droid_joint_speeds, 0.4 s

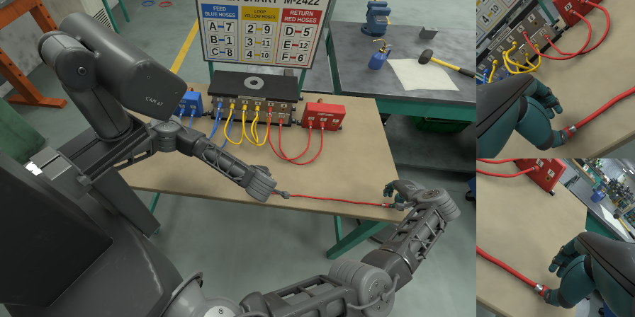R joints 65 40 -45 32 83 -59 -53, 713 -503 866, 5 -5 -100, 88 48 2, 28, tips 15 25 124, 24 69 126, 6 68 125, -10 40 66. L joints 74 0 -93 89 41 -107 112, 479 -79 867, -2 8 -100, -88 -47 -2, 28, tips 15 -26 124, 24 -69 126, 6 -69 125, -10 -41 67. Torso joints 306. Base. Camera 85 -267 1652, 47 34 -82, 59 -81 0

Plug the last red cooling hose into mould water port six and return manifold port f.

[-0.08, -0.07, 0.05, -0.16, 0.05, 0.09, -0.19, 0.79, -0.001, 0.010, 0.000, 0.000, -0.015, 0.000, 0.000, -0.012, 0.000, 0.000, 0.000, 0.000, -0.08, -0.03, -0.12, -0.07, -0.04, 0.10, 0.07, 0.79, 0.000, -0.008, 0.000, 0.000, 0.017, -0.003, 0.000, 0.013, 0.000, 0.000, 0.000, 0.000, -0.001, 0.000, 0.000, 0.000]
